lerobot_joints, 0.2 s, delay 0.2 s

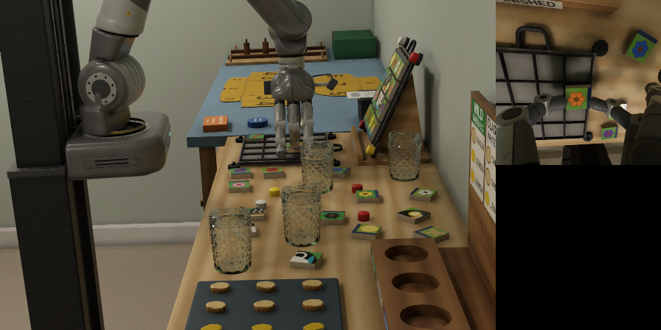R joints 14 14 29 128 -30 50 108, 455 62 40, 0 -9 -100, -8 -99 9, 36, tips 0 -31 158, 30 118 162, 0 29 160, -30 119 162. Torso joints 686. Base. Camera 326 -1764 563, 1 96 -30, 100 -3 -6
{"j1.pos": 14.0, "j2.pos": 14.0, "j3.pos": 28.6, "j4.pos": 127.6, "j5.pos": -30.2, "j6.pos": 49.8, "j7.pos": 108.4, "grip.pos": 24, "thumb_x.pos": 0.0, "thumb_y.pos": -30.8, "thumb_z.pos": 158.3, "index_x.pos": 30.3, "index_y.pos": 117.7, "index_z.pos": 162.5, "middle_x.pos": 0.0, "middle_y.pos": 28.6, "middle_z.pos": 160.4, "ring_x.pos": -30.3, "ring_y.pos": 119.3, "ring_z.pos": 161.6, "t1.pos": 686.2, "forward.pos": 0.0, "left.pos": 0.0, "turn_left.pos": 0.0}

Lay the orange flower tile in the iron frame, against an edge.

{"j1.pos": 13.3, "j2.pos": 14.3, "j3.pos": 28.2, "j4.pos": 127.4, "j5.pos": -30.8, "j6.pos": 50.2, "j7.pos": 110.0, "grip.pos": 14, "thumb_x.pos": 0.0, "thumb_y.pos": -19.0, "thumb_z.pos": 153.1, "index_x.pos": 30.3, "index_y.pos": 122.2, "index_z.pos": 158.8, "middle_x.pos": 0.0, "middle_y.pos": 10.3, "middle_z.pos": 152.1, "ring_x.pos": -30.3, "ring_y.pos": 124.9, "ring_z.pos": 156.9, "t1.pos": 686.2, "forward.pos": 0.0, "left.pos": 0.0, "turn_left.pos": 0.0}
